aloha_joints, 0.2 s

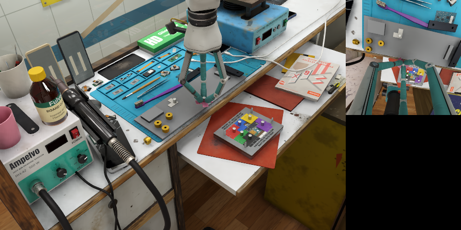R joints 138 18 -102 76 -68 92 -16, 671 18 832, 1 0 -100, -31 -95 0, 4, tips 0 -8 198, 7 4 199, -8 5 199. Torso joints 77. Base. Camera 235 498 1339, 57 -49 -65, -70 -71 -8
[2.417, 0.320, -1.776, 1.320, -1.189, 1.599, -0.287, 0.02, 0.000, -0.008, 0.198, 0.007, 0.004, 0.199, -0.008, 0.005, 0.199, 0.077, 0.000, 0.000, 0.000]

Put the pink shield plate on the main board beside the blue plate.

[2.477, 0.402, -1.832, 1.462, -1.147, 1.559, 0.328, 0.00, 0.000, -0.001, 0.196, -0.005, -0.003, 0.194, 0.003, -0.001, 0.195, 0.077, 0.000, 0.000, 0.000]
